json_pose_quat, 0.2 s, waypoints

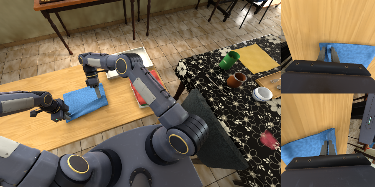R 457 103 40, -64 4 -77, -77 -1 64, 4. L 396 301 19, -2 -4 -100, 100 1 -2, 18. Base. Camera 35 -20 726, 45 -16 -88, -33 -94 0
{"right": {"position": [0.457, 0.103, 0.040], "rotation": [0.226, 0.664, -0.665, -0.257], "gripper": 0.004}, "left": {"position": [0.396, 0.301, 0.019], "rotation": [0.005, 0.702, 0.711, -0.021], "gripper": 0.018}, "base": [0.000, 0.000, 0.000]}

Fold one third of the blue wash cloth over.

{"right": {"position": [0.457, 0.102, 0.039], "gripper": 0.006}, "left": {"position": [0.392, 0.300, 0.017], "rotation": [0.005, 0.703, 0.711, -0.017], "gripper": 0.010}, "base": [0.000, -0.001, 0.000]}
